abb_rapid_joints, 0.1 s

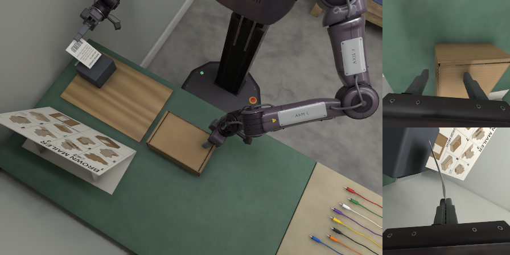R joints -42 26 30 92 -8 29 91, 398 -531 971, 100 -5 -8, 9 53 84, 0. L joints 53 46 -84 99 -49 -23 35, 457 107 881, 20 -29 -93, 98 -1 21, 70. Torso joints 859. Base. Camera 773 167 1974, -27 -13 -95, -51 86 3
T_ROB_R: MoveAbsJ [-41.5,25.7,29.7,92.0,-8.1,29.5,91.3], vmax, fine, tool0;
T_ROB_R: g_MoveTo 0.0;
T_ROB_L: MoveAbsJ [53.1,45.7,-84.1,98.5,-49.1,-22.8,34.8], vmax, fine, tool0;
T_ROB_L: g_MoveTo 70.2;
Set_torso [859.3];
Set_base [0.0,0.0,0.0];

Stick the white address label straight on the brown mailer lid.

T_ROB_R: MoveAbsJ [-41.8,25.3,29.2,93.0,-7.6,29.2,90.1], vmax, fine, tool0;
T_ROB_L: MoveAbsJ [53.8,45.8,-84.5,98.7,-49.5,-22.3,35.4], vmax, fine, tool0;
T_ROB_L: g_MoveTo 70.1;
Set_base [0.0,0.2,0.0];
